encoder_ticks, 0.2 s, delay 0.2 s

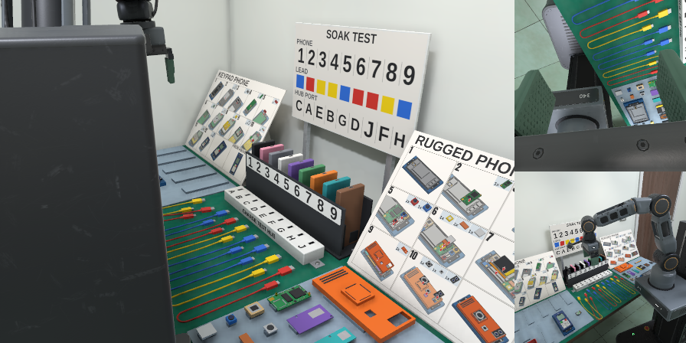R joints 15 13 97 -3 72 -18, 470 -121 1144, -4 -5 -100, 7 -100 4, 93. Torso joints 548. Base. Camera -443 -107 1307, 88 -25 -39, -28 -96 0
2220,2192,3150,2011,2869,1845,93,548,0,0,2048

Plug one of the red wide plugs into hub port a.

2219,2279,3181,1871,2802,1758,39,548,1,0,2047
